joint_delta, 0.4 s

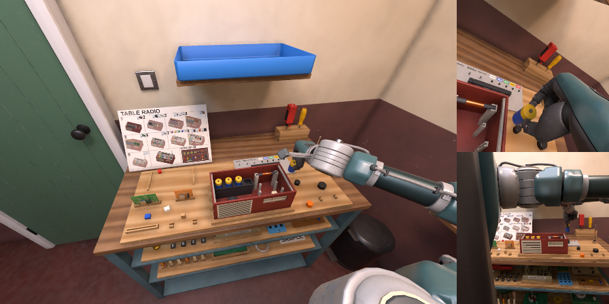R joints 95 113 -100 133 36 -63 72, 385 -480 205, 22 -15 -96, 75 -60 26, 10, tips 15 29 124, 15 64 125, 7 44 64, -9 41 57, -21 40 52. Torso joints 717. Base. Head -31 40. Camera 124 -49 629, 66 -39 -64, -51 -86 0

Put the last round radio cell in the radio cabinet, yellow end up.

R496431519487611691307490t501512497i502490497m500501499r499501499l500502499
